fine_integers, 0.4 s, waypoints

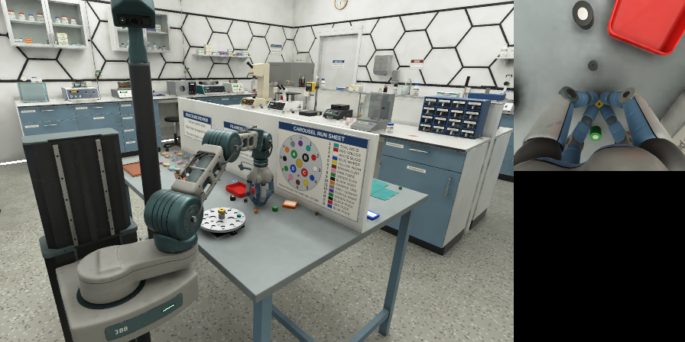R -128 630 871, 0 0 -100, 42 91 0, 11, tips 0 -15 156, 15 0 157, 0 14 157, -15 0 157. Base. Camera 760 -107 1407, -73 59 -33, 62 78 2
-12764,63025,87131,-6813,-30632,-40,1059,0,-1516,15637,1464,0,15743,0,1443,15691,-1463,0,15694,0,0,0

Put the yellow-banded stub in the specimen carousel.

-12656,62655,93687,-6812,-30627,-48,0,0,-1089,15451,560,0,15327,0,642,15304,-587,0,15288,0,0,0
